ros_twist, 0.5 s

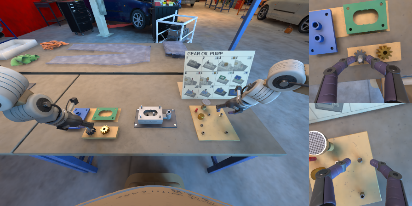R 455 -391 57, 34 -9 -94, -25 -97 0, 44, tips 0 -31 146, 0 30 147. L 347 323 80, 29 -2 -96, -8 -100 0, 23, tips 0 20 146, 0 -19 146. Base. Head 0 48. Camera 107 0 517, 67 0 -75, 0 -100 0

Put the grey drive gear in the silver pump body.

right_twist: {linear: {x: 0.000, y: 0.000, z: 0.000}, angular: {x: 0.00, y: 0.00, z: 0.00}}
right_gripper: {position: 0.044}
right_thumb: {thumb_x: 0.000, thumb_y: 0.000, thumb_z: 0.000}
right_index: {index_x: 0.000, index_y: 0.000, index_z: 0.000}
left_twist: {linear: {x: 0.000, y: 0.000, z: -0.003}, angular: {x: 0.00, y: 0.00, z: 0.00}}
left_gripper: {position: 0.024}
left_thumb: {thumb_x: 0.000, thumb_y: 0.000, thumb_z: 0.000}
left_index: {index_x: 0.000, index_y: 0.000, index_z: 0.000}
cmd_vel: {linear: {x: 0.000, y: 0.000}, angular: {z: 0.000}}
head: {pan: 0.00, tilt: 0.00}
